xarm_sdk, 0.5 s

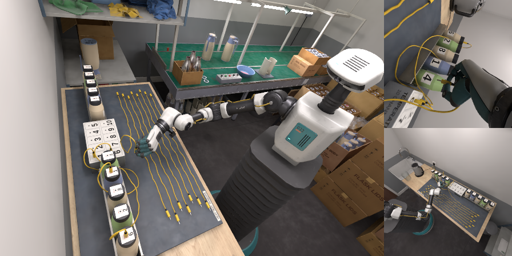R 591 -451 183, 80 -43 -41, 47 88 0, 0, tips 18 35 106, 19 56 108, 7 45 63, -10 43 56, -22 41 51. Base. Camera 880 4 870, -60 -41 -68, -71 68 21
arm.set_servo_cartesian([590.8, -450.9, 183.0, 179.4, 65.8, 151.2])
arm.set_gripper_position(3)
arm.move_thumb(18.0, 35.1, 106.1)
arm.move_index(18.6, 56.0, 107.9)
arm.move_middle(6.6, 45.0, 62.5)
arm.move_ring(-10.0, 42.9, 55.8)
arm.move_little(-21.7, 41.5, 51.1)
base.move(0.0, 0.0, 0.0)

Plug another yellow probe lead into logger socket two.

arm.set_servo_cartesian([591.2, -452.2, 182.4, 179.4, 65.8, 151.2])
arm.set_gripper_position(0)
arm.move_thumb(17.7, 41.6, 103.4)
arm.move_index(19.7, 50.1, 105.0)
arm.move_middle(6.6, 44.5, 63.2)
arm.move_ring(-9.9, 42.5, 55.8)
arm.move_little(-21.1, 40.9, 51.6)
base.move(-6.7, -100.0, -3.0)
